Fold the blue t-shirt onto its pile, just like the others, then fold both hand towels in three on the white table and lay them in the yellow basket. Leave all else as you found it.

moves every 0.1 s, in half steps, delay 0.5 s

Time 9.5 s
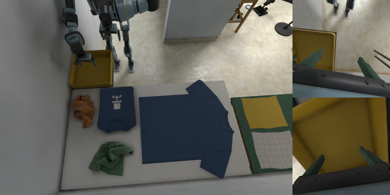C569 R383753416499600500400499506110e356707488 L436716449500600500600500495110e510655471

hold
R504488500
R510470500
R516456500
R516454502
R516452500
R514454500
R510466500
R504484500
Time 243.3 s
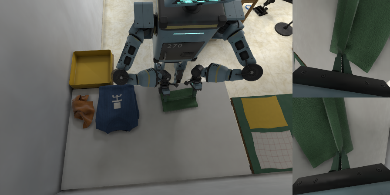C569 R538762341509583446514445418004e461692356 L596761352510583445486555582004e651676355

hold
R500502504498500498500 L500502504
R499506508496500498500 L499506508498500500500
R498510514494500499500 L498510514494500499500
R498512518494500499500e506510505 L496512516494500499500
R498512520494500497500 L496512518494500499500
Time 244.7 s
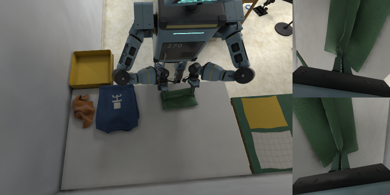C569 R537766348511579440513439422004e462698359 L595766358510579440486561578004e646685356

hold
hold
L500500500
hold
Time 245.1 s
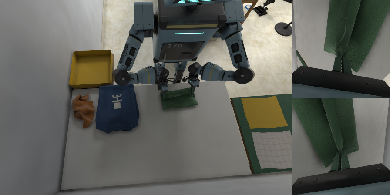C569 R537766348511579439513439422004e462698359 L595766358510579440486561578004e646685356

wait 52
R498498514506500501500 L498498514504500500500
R495494528512500501500 L495494528510500501500
R492490537516498504500 L494490538516500502500
R491486541522498504500 L493486542522500504500
R494482532526500505500 L494482532526500505500
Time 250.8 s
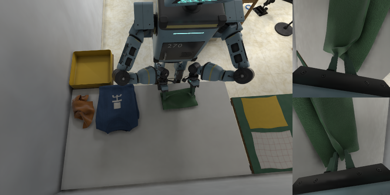C569 R537766348511579439513439422020e462698359 L595766358510579440486561578020e646685356

R498478516526500505500 L496478516526500505500
R499474508526500505500 L499474506526500503500
R500470504526500505500 L502470504526500503500e528450497
R500466500528500505500e500460480 L500466502528500505500e530444499
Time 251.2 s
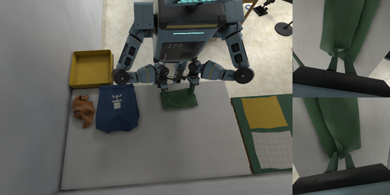C569 R536764354510584447515446417020e460697360 L594764365509584447485554583020e646685356

R500464498526500505500 L500464500526500505500
R500466496522500504500 L500468496522500504500
R500476498516500504500 L500476496516500504500
R500488498508500501500 L500486496508500501500
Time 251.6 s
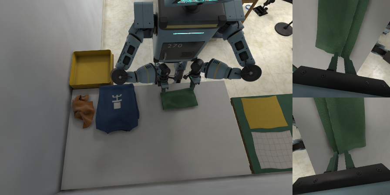C569 R535759358507593464516464408020e459693358 L593759368507593464484537592020e652679356

hold
hold
hold
R504506500502500500530 L498508500502500500536
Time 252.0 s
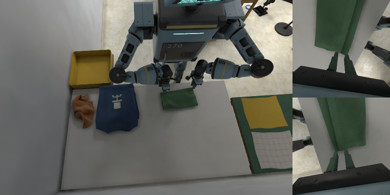C569 R535752358503598482517482403020e459684354 L593752368503598482483519597020e659667357

R508516501 L494516499
R512526501504498502500 L492526499504498500500
R516532500506498503500 L490532497506498501500
R518534500506500501500 L490534497506500503500
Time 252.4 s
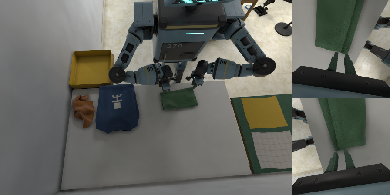C569 R535751357504598483517483403020e459684354 L593751368503598483483518597020e659666357

R518534502506500501500 L488534499506500503500
R516534502 L488534499506498501500e484518496
R516534502504498500500 L488534499506498501500
R514528500504498500500 L492528497
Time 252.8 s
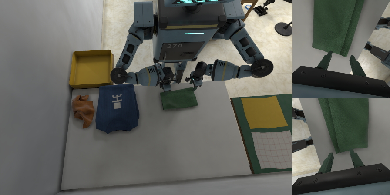C569 R538756358502599486518486403050e462686354 L592756367503599486482515597056e658670357

R510520501504500500500 L494520499502500500500
R504510500 L498510500502500500500
hold
L500500500
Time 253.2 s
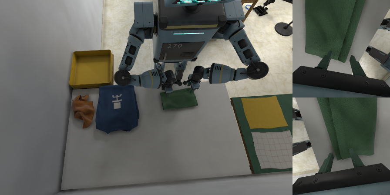C569 R541763358502599489518489402050e465690353 L590763367502599490481511598056e656673356

hold
L500502500
R500506502 L500506500
R500512504 L500510500
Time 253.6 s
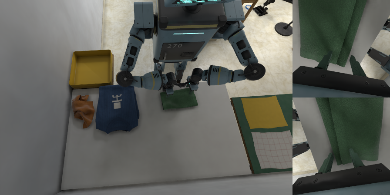C569 R543766358502600491519491402050e468692354 L589766367502600492481509598056e654676356

R502514504 L500514500
R502512504 L500514500500498502500
R500508502
hold
L500500500
hold
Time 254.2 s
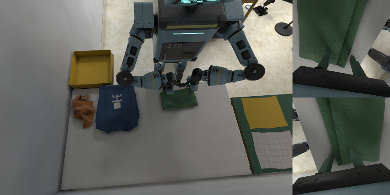C569 R543767358502600491519491402050e468693354 L589768367502600492481509598056e654677356

hold
R500502500 L500502500
R500504500 L500504500
R500506500 L500506500
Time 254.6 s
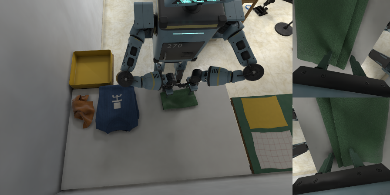C569 R543769359502600491519491402050e468694354 L589769367501600491480509598056e654678357

R500506500 L500506500
hold
R500504500 L500504500
hold
R500504500 L500504500
hold
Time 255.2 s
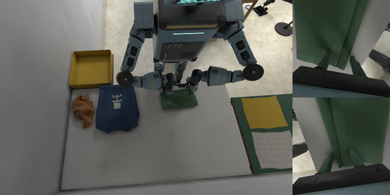C569 R543770359502600491519491402050e468694354 L589770367501600491480509598056e654679357

hold
hold
hold
hold
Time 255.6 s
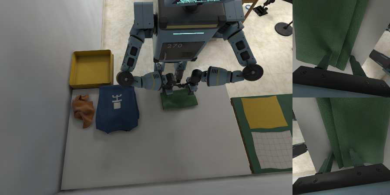C569 R543770359502600491519491402050e468695355 L589771367501600491480509598056e654679357

R500502498502500500490 L500502498500500500489
R500502496 L500502496
R500502496 L501502494
hold
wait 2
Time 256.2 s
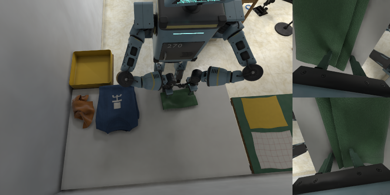C569 R543771359502600491519491402048e468695355 L589771366501600491480509598053e654679357

hold
hold
hold
R500502498500500502490 L500504496500500500490
R501504494 L503504494
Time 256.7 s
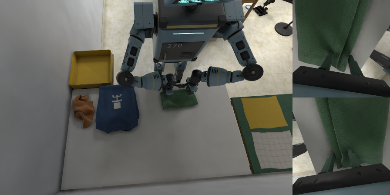C569 R543771358502600491519491402040e468695354 L589771366501600491480509598045e654679357

L503504494
R500504498
hold
L500504500502500500497
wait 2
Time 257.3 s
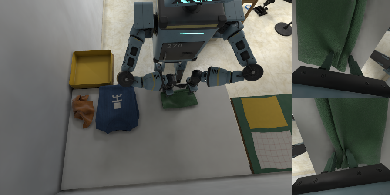C569 R543771358501600491519491402031e469695354 L589771366501600491481509598045e654679357

hold
hold
hold
R500504498502500498490 L500504500502500500490
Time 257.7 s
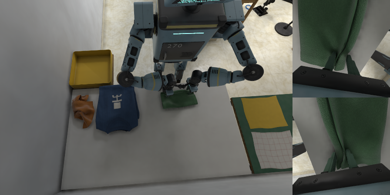C569 R543771358501600491519491402031e469695354 L589771365501600491481509598033e654679357

R500504496 L500504498
R501504494500500500500 L500504498
hold
L500504498
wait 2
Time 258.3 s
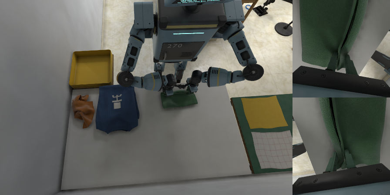C569 R543771357502600492519492402022e469695354 L589771365501600491481509598024e654679357

R498504496500500500490 L502504496500500500490
R499504494500500500490 L503504494500500500490
R499506492 L503506494500500500490
L501506494
R498504496500500500494
hold
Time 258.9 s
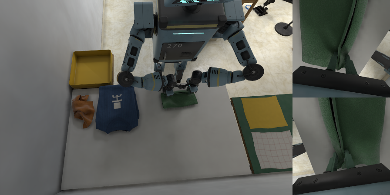C569 R543771357501600491519491402022e469695354 L589770364501600491481509598023e654679357

hold
hold
L502506496500500500496
L502506496500500500509
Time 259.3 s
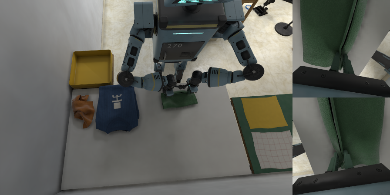C569 R543771356502600491519491402016e469694354 L589770364501600491481509598012e654678357

hold
R500500498 L500500500500500500500
hold
hold
hold
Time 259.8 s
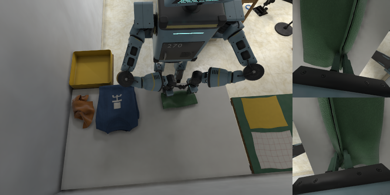C569 R543770356502600491519491402016e469694354 L589770364501600492481508598011e654678357

hold
R500504498500500500490 L500504498500500500494
R500504496 L501504494500500500494
R501504494500500500493 L501504494
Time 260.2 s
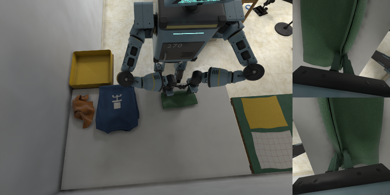C569 R544770356502600491519491402016e469694354 L589770364501600492481509598012e655678357

R498506496
hold
hold
L500506496
hold
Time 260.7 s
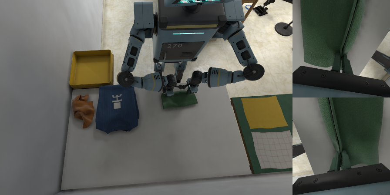C569 R544770356502600491519491402009e469694354 L589770364501600492481509598007e655678357

hold
R499494494 L503492492
R499480488498500500500 L504480486498500500500
R500464480 L502464480496500500500
R502452478496500500500 L502450480494500499500
R504444478496500500500 L504444478494500497500
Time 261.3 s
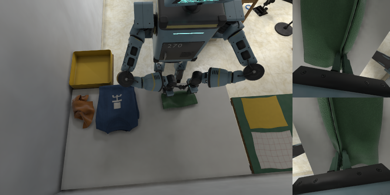C569 R544770356502600491519491402009e469694354 L589770363501600492481508598007e655678357

R502446478496502500500 L505446476496502498500
R503448472496502500500 L505448472496502500500e506454499
R503448470496502500500 L503448470496502500500
R503448470496502500500 L504448468496502498500
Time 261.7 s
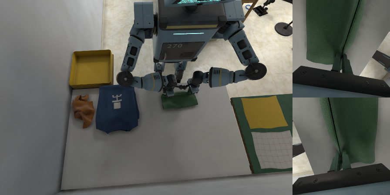C569 R544766354502600490519490402008e468692353 L589766361501600491481510598007e656675357

R503448472496502500500 L504450468496502498500
R503448476496502500500 L503450470496502500500
R502448482496504500500e501464492 L505448474496504500500
R501448492496506502500 L502446478496506500500
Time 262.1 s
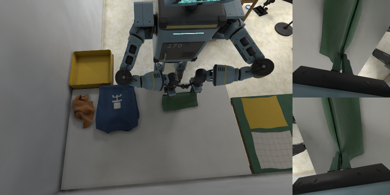C569 R545753348503599487518487403008e467684350 L590753355502599486482514597007e658664357

R500446498496508500500 L500446480496508500500
R498446500498508500500 L500446482496510500500
R496444500498510500500 L500444484498510500500
R498442502498510500500 L498442484498510500500e505458511
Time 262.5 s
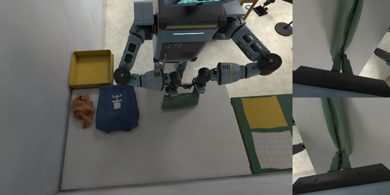C569 R545743343503599484516484403008e467679349 L591743349503599484483516597007e660658357

R498442502498510500500 L498444486498510498500
R498442502498510502500 L497442488498512500500
R496446504498510502500 L497444490498512500500
R498454504498508500500 L499452492498508500500
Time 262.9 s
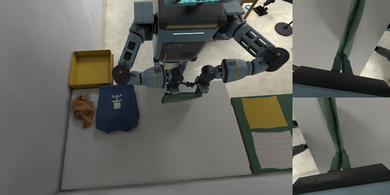C569 R545730341502598482510482402008e467671348 L591729345502598481490519598007e663648360

R498466504500506500500 L498466496498506500500
R498482502500504500500 L498484498
hold
hold
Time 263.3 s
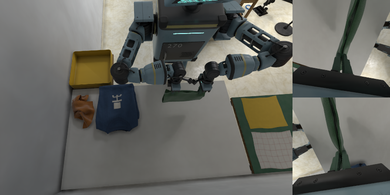C569 R545719342501598480504480402008e468666347 L591719342501598480497520598007e663642362

L500500500
hold
hold
hold
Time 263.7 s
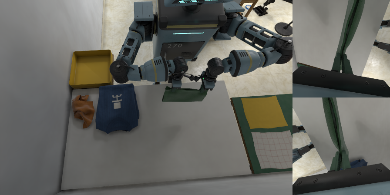C569 R544711343500598479499479402008e468662347 L590711341499598479501521598007e664638363

hold
hold
hold
hold
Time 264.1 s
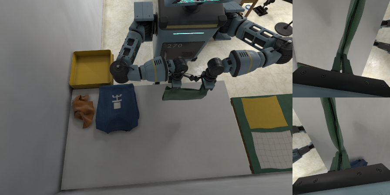C569 R544711343500598479499479402008e468662347 L590711341499598479501521598007e664638363

hold
hold
hold
hold
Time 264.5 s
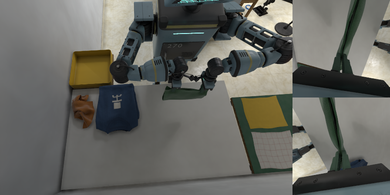C569 R544711343500598479499479402008e468662347 L590711341499598479501521598007e664638363

hold
hold
hold
hold
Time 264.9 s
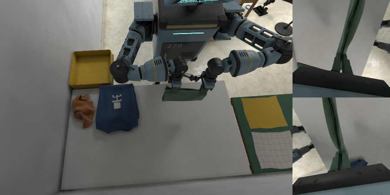C569 R544711343500598479499479402008e468662347 L590711341499598479501521598007e664638363

hold
hold
hold
B500500499
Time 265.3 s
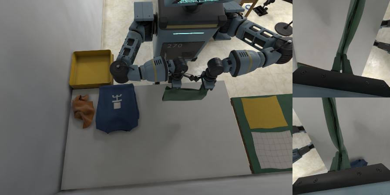C569 R544711343500598479499479402008e468662347 L590711341499598479501521598007e664638363

B501498494
B501496486
B502493478
B503491469
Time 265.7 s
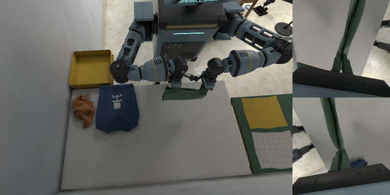C569 R544711343500598479499479402008e468662347 L590711341499598479501521598007e664638363

B504489461
R498500500 B504486454
B505484448
B505482441
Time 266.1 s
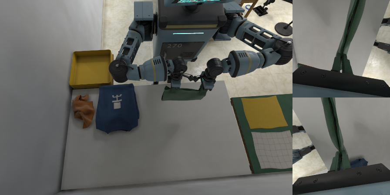C569 R542711343499598479497479402008e465662348 L588711340499598479503521598007e662638361

B505481435
B506479431
B506478426
B506477423
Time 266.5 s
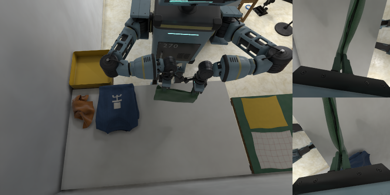C569 R528711343497598480486479403008e452662357 L573711336497598479514521597007e649638348

B507476420
B507475418
B507475416
B506475416
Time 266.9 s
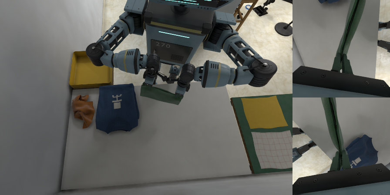C569 R503711349493598481468479407007e432662376 L546711332493598480532521593007e624638330

B506475417
B506476419
B507477421
B507477424
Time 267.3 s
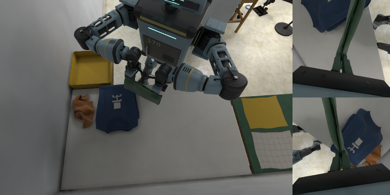C569 R475711361489598483447479418007e412662405 L513711335488598483553521582007e587638315

B506478428
B505480432
B505482437
B505483443
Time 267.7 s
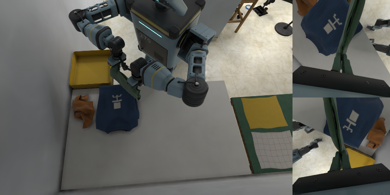C569 R449711381485598486429479433007e399662439 L480711347485598486571521567007e547638308

B505485450
B504487458
B503490465
B502492473
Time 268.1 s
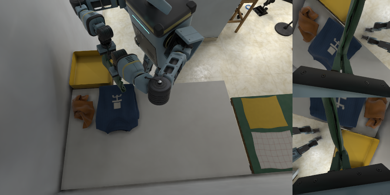C569 R431711404482598489416479450007e396662471 L453711363482598490584521550007e511638311

B502494480
B501497489
hold
hold
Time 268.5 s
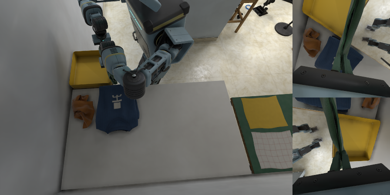C569 R422711421481598492409479464008e397662494 L438711378481598493591521536007e486638318

hold
hold
hold
hold
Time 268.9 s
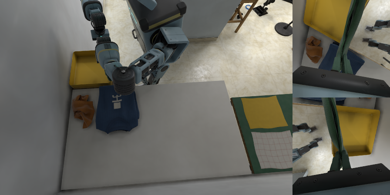C569 R419711429480598494407479470008e399662503 L432711385480598494593521530007e477638322

hold
hold
hold
hold
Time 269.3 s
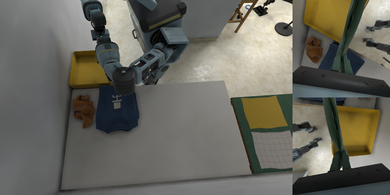C569 R420711429480598494407479470008e399662503 L432711384480598494593521530007e477638321

hold
hold
hold
hold
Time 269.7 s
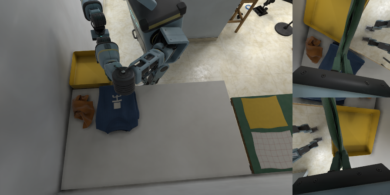C569 R419711429480598494407479470008e399662503 L432711385480598494593521530007e477638321

hold
hold
hold
hold
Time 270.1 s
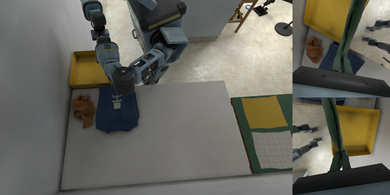C569 R419711429480598494407479470008e399662503 L432711385480598494593521530007e477638321

hold
hold
hold
R489500506499502502500 L486500507499502502500
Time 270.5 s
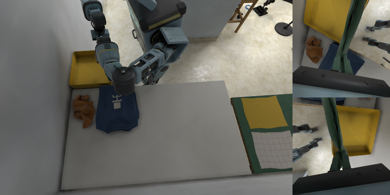C569 R419711429480598494407479470008e399662503 L432711385480598494593521530007e477638321

R476500513499504502500 L468500512499504502500
R461504522498508504500 L450504518498508504500
R451506524499510506500 L437506521498510504500
R446508526499510506500 L430508523497510505500
R445508523499510506500 L429508520499510506500
R444510520497510505500 L432510519499510506500
R444512516497510505500 L433512515499510506500
